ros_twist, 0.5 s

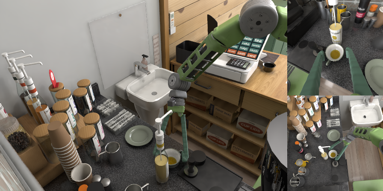R 564 463 45, -31 60 -74, 89 46 0, 101. Camera 173 934 844, 59 -53 -61, -72 -69 -9

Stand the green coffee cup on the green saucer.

twist: {linear: {x: -0.002, y: 0.000, z: 0.000}, angular: {x: 0.00, y: 0.00, z: 0.00}}
gripper: {position: 0.074}
